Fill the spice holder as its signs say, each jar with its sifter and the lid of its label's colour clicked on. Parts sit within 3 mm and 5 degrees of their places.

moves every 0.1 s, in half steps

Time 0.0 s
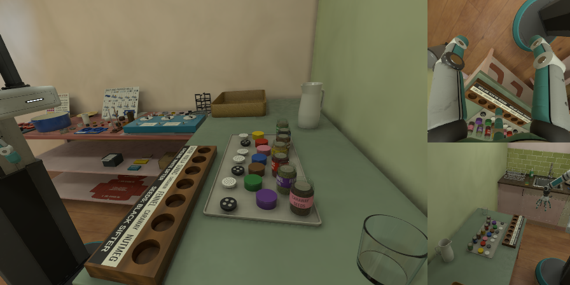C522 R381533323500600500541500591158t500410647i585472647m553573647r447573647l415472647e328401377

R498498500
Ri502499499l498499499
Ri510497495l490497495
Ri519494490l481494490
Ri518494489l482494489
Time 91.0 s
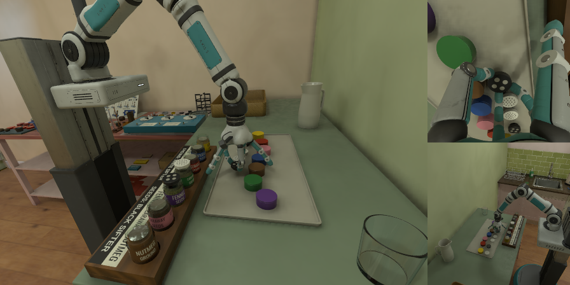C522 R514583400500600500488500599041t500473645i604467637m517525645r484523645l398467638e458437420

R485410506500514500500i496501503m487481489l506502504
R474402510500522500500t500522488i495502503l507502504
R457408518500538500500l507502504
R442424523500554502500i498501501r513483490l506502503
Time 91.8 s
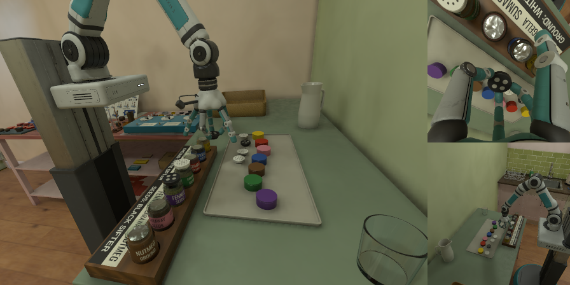C522 R492558409500600500555500584041t500473645i593470644m518524645r484523645l410471645e437412429

R431514530500564502500i498501501m486482490r512483490
R444512524500552500500
R459510516502536500500i497501501
R474508508502522500500
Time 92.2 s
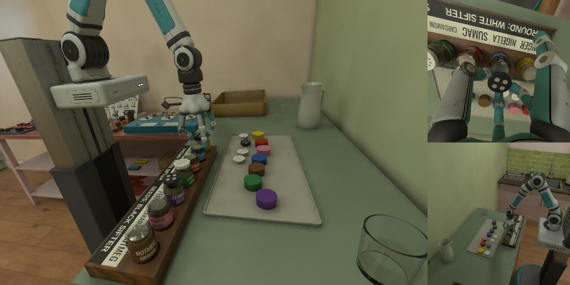C522 R480561415500600500583500556041t500473645i591471645m517524646r484523645l411471645e433409431

R488506502
Rt500521489
R498498500500500500500
hold
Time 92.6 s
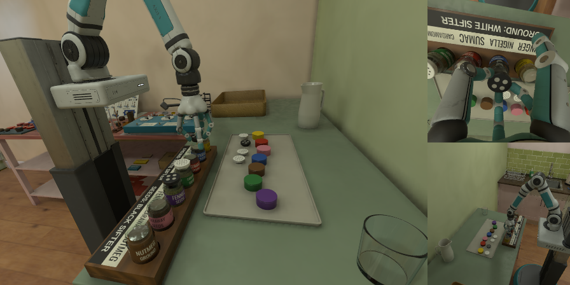C522 R479562416500600500585500552041t500473645i589471645m517524646r484523645l411471645e433409430

Rm487482490r512484491
hold
Rt500521489
Rm488483490
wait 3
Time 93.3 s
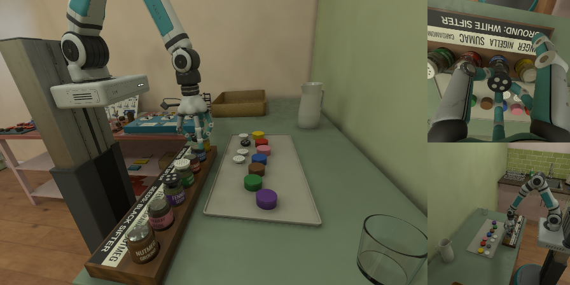C522 R479561416500600500585500552041t500473645i589471645m518524646r484523645l411471645e433409430

hold
R498500498
hold
Rt500520490r512485491
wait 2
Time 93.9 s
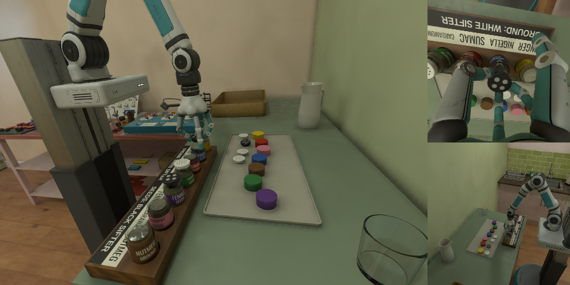C522 R479562415500600500585500552041t500473645i589471645m518524646r484523645l411471645e434409430

R496506497
R495516495
R495518495
R496516497
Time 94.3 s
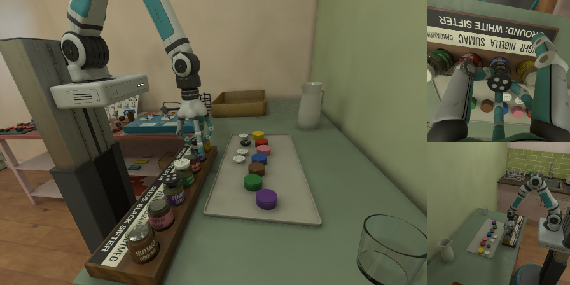C522 R479565415500600500585500552041t500473645i589471645m518524646r484523645l411471645e435411429

R496512499
R498508500
R498504500
Rt500519490m488484491r510486492
hold
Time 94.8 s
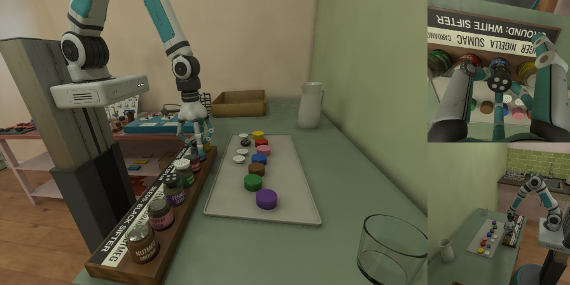C522 R479566415500600500585500552041t500473645i589471645m518524645r484523645l411471645e437412429

R498502500500502500500
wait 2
R496500499t500515493m490488493r508489494
Rt500505498m497496498r503496498
Rt500499500m501500500r500501500
R498498500
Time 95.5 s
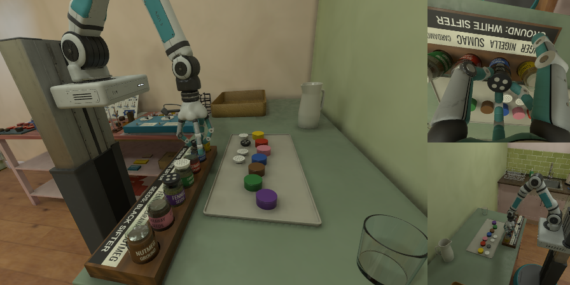C522 R479566415500600500586500552043t500471645i589471645m519525646r484523645l411471645e437412429

R498496500m500501500r500501500
R498492500t500499500m500501500
R500482502t500498500m501502500r498502500
R503474505t500492500i508497496m504506500r495507500l492498496
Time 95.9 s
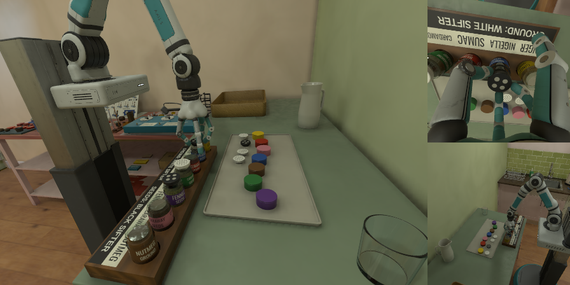C522 R479565415500600500586500551046t500469646i589471645m520526646r483525646l411471645e436411429

R515476510t500489500i515495491m506508500r493509500l487496492
R524484516t500490501i516495490r494508501l483495489
R531494519i514495490r496505501
R531500521i509497493m501502501l490497492
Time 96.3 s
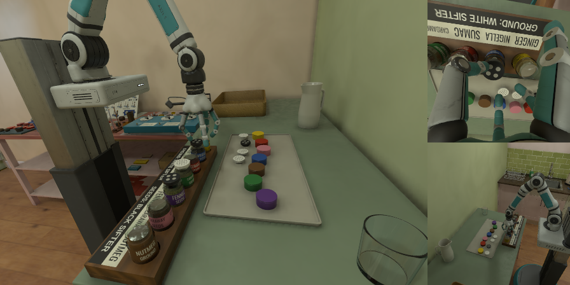C522 R483561418500600500586500552066t500459646i604466636m525533646r477533646l396466636e435410432

R524506516i506498495l494498494
R511510508l495498496
R502518500i502499498
R498524498
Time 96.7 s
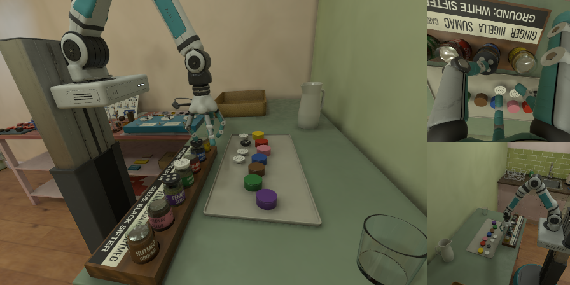C522 R488563421500600500586500551069t500458646i612463630m525535647r475535647l387463629e439412433

R498534500
R500544500t500498502
R500542500t500497503i502500498
Rt500495505
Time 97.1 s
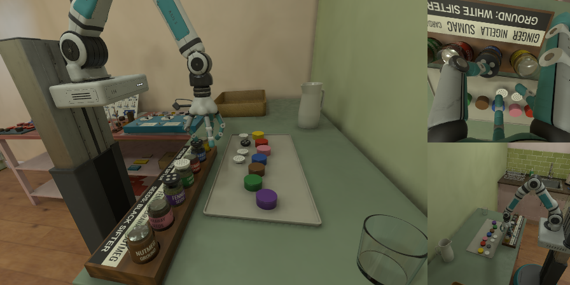C522 R487565420496600497586505551067t500461643i611464631m525535647r475535647l387463629e441414433

Rt500493506i502499498
Rt500492506i503499497
R504534503t500492505i502499498m498498500r501498500
R504514503t500498504
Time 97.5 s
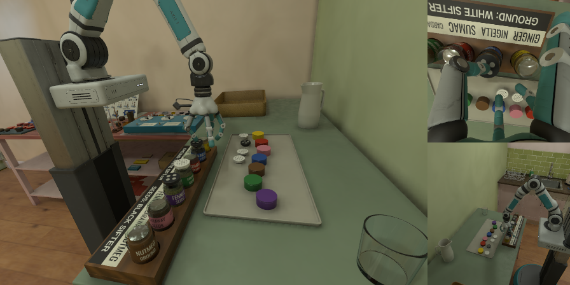C522 R487565420495600496586506551066t500461643i612464630m525534647r476534647l387463629e441414433

R502494502t500499503i500500499m497496499r503496499l501500501
R500484502t500509499i497501502m493490497r507490497l503501503
R500476500t500517494i494502505m490486494r509487495l506502505
R504470499503504494500t500497501i504499496m502503501r498503501l499500499
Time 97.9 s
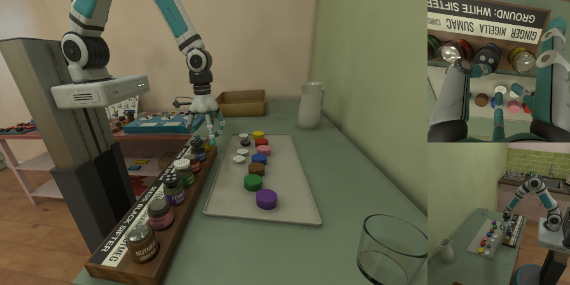C522 R488562420499600500586501551046t500469643i606466635m518525644r482525644l390464632e438411433

R512474500501514496500t500491503i505498496
R537488498500532498500
R559506497500550500500
R577524498500564500500i503499497
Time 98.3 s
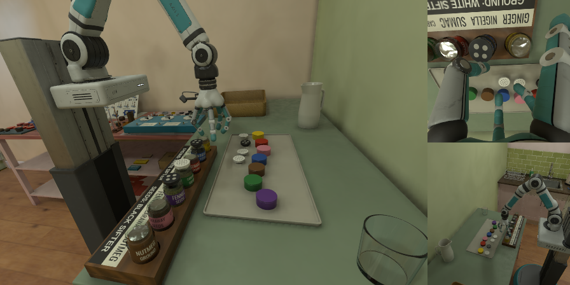C522 R496559420500600500595500530063t500460646i610464632m523532647r477532646l388463629e439413434

R583538497500570500500
R580554496500568498500
R569568496500560498500
R547570497500542498500
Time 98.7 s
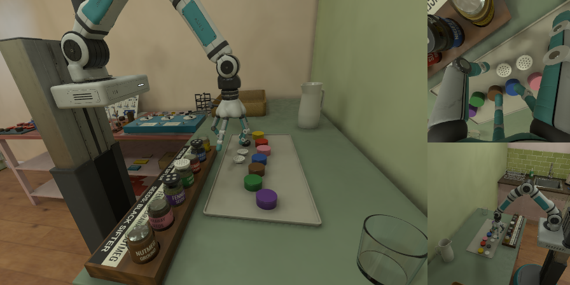C522 R513571420499600500598501481064t500460646i612463629m523533647r477532646l387463629e453426432

R527566498500524498500
R510548500500512498500
R500528498
R498512498
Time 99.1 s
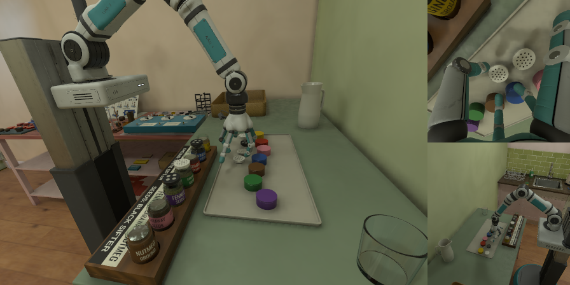C522 R517582419499600500595501470064t500460646i612463629m523533647r477532646l387463629e460435431

hold
R498498500
hold
hold
hold
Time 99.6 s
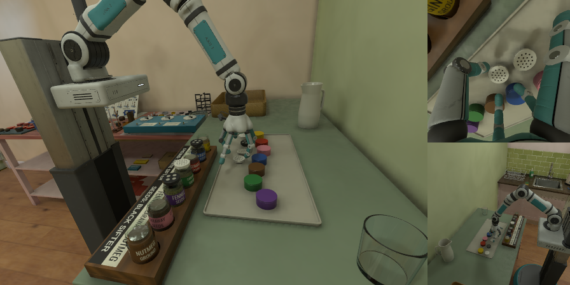C522 R517582420500600500595500470064t500460646i612463629m523533647r477532646l387463629e460436431

R498520498t500503500m498497500r502497500
R498538500t500507500m496494500r504495500
R498536500t500509500m494492500r505492500
R498520500t500505500m499499500r502497500
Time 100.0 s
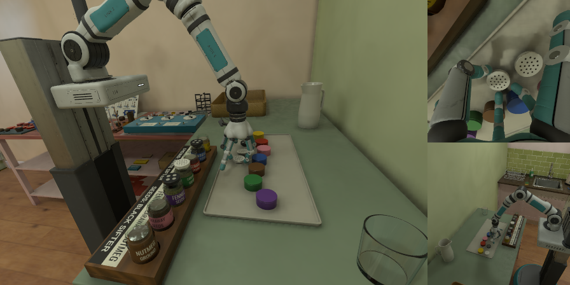C522 R517589420500600500595500470050t500468646i612463629m519527647r481527647l387463629e462440431

Rt500507497i498501502m495494497r504494497l502501502
Rt500501500i501500500m499498500r501499500l500500499
Rt500503501m498497501r502497501l500500499
R498500498t500504499i499500500m498497499r502497499l499500500
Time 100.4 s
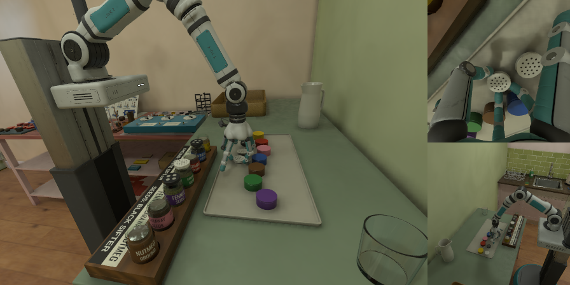C522 R517589420500600500595500470044t500470647i613463629m518525647r482525647l388464629e463441431

Rt500515492i497501503m492489493r508489494l501500502
R498496500t500524486i495502505m487482489r512483489l504501504
R498484500t500521488i494502505m489485491r511485491l506502505
R496468499t500523488i493502505m488483490r512483490l508503507
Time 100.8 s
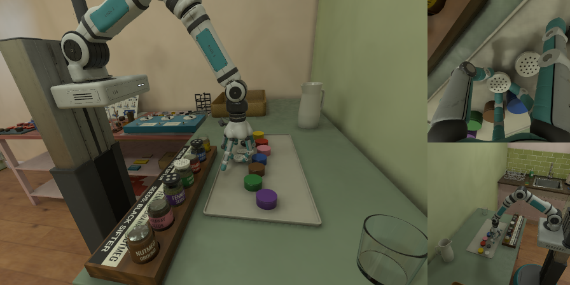C522 R517587420500600500595500470041t500473645i606466636m516523645r483523645l395466636e462440431

R494444501t500523487i494502504m487482489r513482489l506502505
R488424502t500524487i494502504r513481489
R476408509500502500500i494502504l503501502
R461404514i493502504
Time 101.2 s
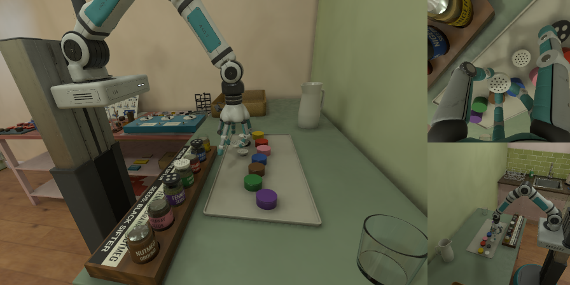C522 R514570421500600500595500469040t500473645i598468641m516523645r483523645l400468640e455428433

R440416525500504500500
R422438533500506500500i496502502l502500501
R409464537500508502500i496502502l503501501
R403484540502508502500t500523487i496502502m488482490r513482489l503501502
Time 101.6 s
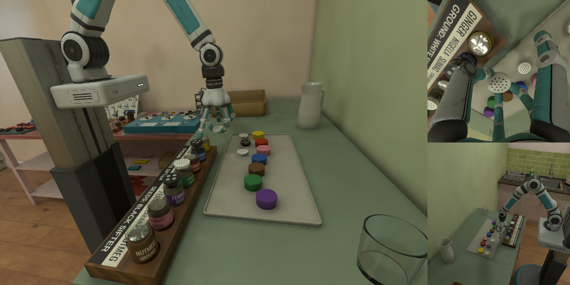C522 R497559429500600499594499465040t500473645i592470644m516523645r483523645l403468641e441413437

R414498535502508500500i496501502l504501502
R429506530500506500500l504501502
R453512519500504502500
R474512508m487482490l503501501
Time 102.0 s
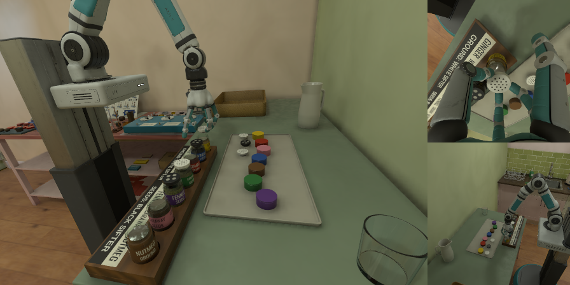C522 R484561435500600500592500461040t500473645i589471645m517523645r484524645l407470644e435409440

R488508502
Rl503501501
hold
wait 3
Rm487483490r512482490
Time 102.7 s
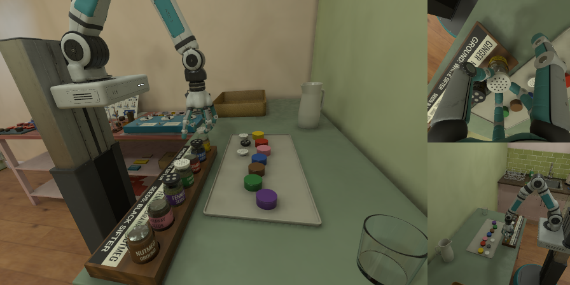C522 R483561435500600500592500461040t500473645i589471645m517523646r484524645l411471645e436409440

hold
hold
R494508499
R492518501
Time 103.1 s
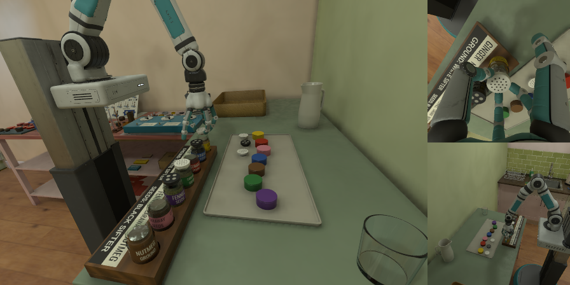C522 R483563435500600500592500461040t500473645i589471645m516523646r483524645l411471645e436409440

R494520499
R496516499
R498512498
R498508498500500498500
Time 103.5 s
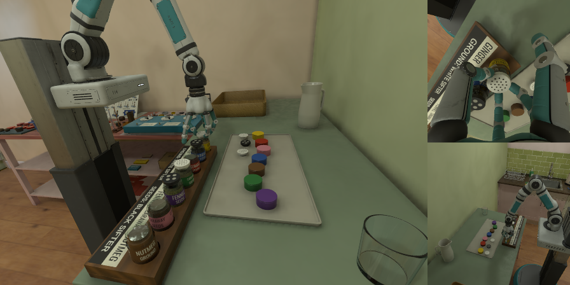C522 R483566435500600500592500461040t500473645i589471645m516523645r483523645l411471645e439411440

hold
hold
hold
Rt500512495m494491496r506491496
Rt500501500m500499500r500499500
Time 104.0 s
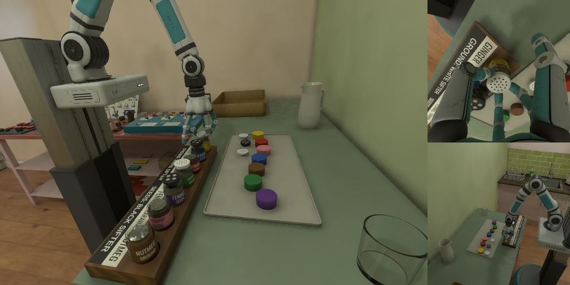C522 R483566435501600500592499461041t500472645i589471645m516523646r483523645l411471645e439411440

Rt500499500m500501500r500501500
R498500500m500501500r500501500
R498498500t500500499m500501500r500501500
R498494498m501501500r499501500
R501482496t500496500i502499499m503504500r497504500l498500499
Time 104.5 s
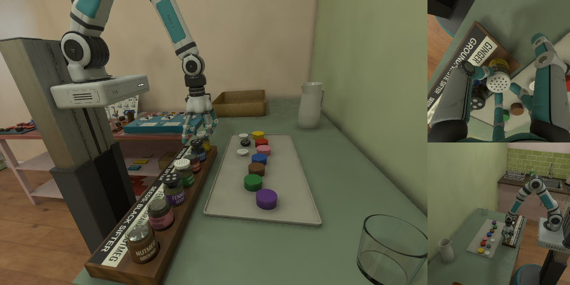C522 R483566435500600500592500461046t500470645i589471645m518525646r481526646l411471645e439411440

R505470493t500489501i512496493m507508500r494508500l489496494
R516474488t500487501i515495491m507509500r494508500l484495491
R527484484t500492501i515495490m505506501r496506501l487496492
R535494483i512496491l488496491
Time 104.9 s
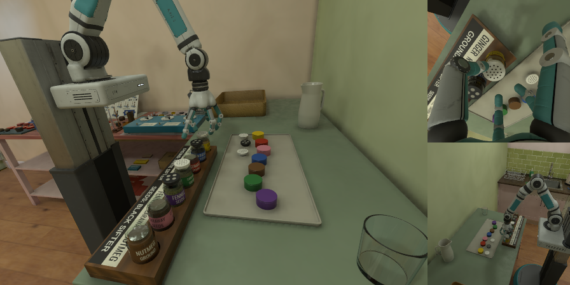C522 R488561433500600500592500461068t500458646i605466636m524534646r476534646l396466636e437410440

R535500483i509497493l491497493
R524506488i506498495
R511508492
R503516496l498499498
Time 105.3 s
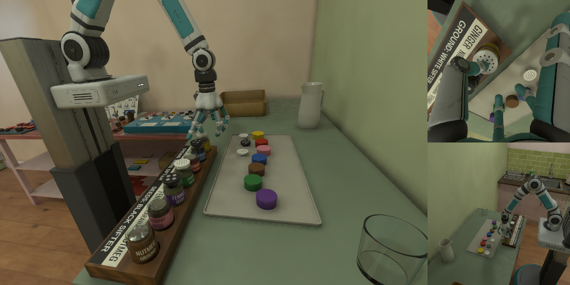C522 R492563430500600500592500461069t500457646i611464631m525534647r475534647l389464631e440412438

R498526498i502500498
R498534500t500499501i502499498
R500542498l499500499
R500540498t500497503
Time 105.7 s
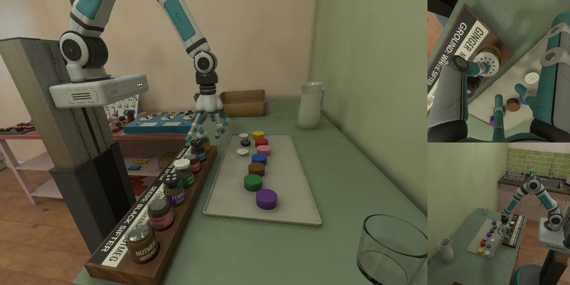C522 R492565431497600502592504461067t500461643i612463630m525534647r475534647l388463630e443415438

R503538496t500495505i501500499
Rt500494506l498500498
Rt500493506
R501534496496502489500t500490506m502502500r498503500
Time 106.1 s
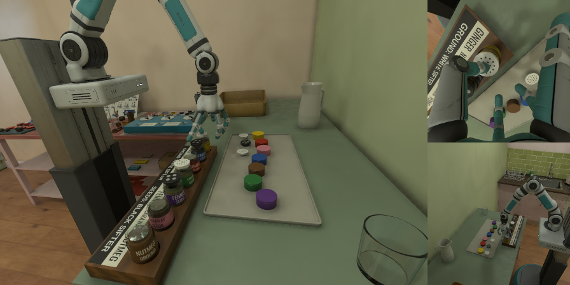C522 R492564431495600502592505461068t500460644i611464631m525534647r475534647l389464631e443415437

R500516498t500489506i502499498
R500496498t500489506l497499497
R496486499t500489505m501501500
R494480499t500491502
